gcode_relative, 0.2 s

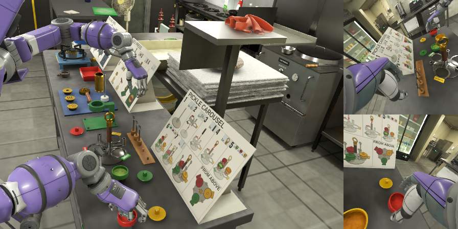R 494 -297 60, 12 18 -98, 90 -43 3, 73, tips 15 2 124, 24 91 126, 6 91 125, -10 40 66. L 538 222 202, 0 0 -100, -66 75 -1, 33, tips 15 -23 124, 24 -71 125, 6 -70 125, -10 -40 66. Base. Camera 454 -907 748, 19 85 -49, 98 -16 11

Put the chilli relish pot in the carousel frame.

T1 G91 G1 X-0.1 Y0.1 Z-14.4
